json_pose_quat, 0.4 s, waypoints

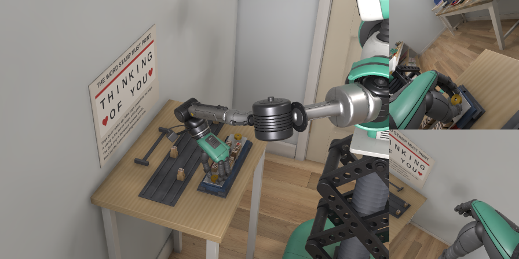R 442 -178 1278, 0 0 -100, 100 0 0, 96, tips 15 -12 123, 21 106 124, 4 106 125, -13 107 122, -28 104 102. L 428 337 889, -3 1 -100, 97 -24 -4, 18, tips 15 -30 124, 23 -63 125, 6 -62 126, -10 -43 56, -22 -42 51. Base. Camera 45 1426 1939, 30 -74 -60, -92 -38 0
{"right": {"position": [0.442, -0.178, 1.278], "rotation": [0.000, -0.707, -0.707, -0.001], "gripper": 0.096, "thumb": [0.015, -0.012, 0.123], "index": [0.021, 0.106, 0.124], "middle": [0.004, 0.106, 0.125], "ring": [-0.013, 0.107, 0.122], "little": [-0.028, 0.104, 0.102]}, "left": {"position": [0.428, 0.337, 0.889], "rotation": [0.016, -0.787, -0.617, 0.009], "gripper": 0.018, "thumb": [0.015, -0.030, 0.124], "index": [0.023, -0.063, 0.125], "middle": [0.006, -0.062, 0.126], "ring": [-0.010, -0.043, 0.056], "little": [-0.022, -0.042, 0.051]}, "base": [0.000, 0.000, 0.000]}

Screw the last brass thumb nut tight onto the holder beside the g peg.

{"right": {"position": [0.442, -0.179, 1.278]}, "left": {"rotation": [0.016, -0.784, -0.621, 0.009], "gripper": 0.016, "middle": [0.006, -0.063, 0.126], "ring": [-0.011, -0.042, 0.056], "little": [-0.021, -0.042, 0.051]}}
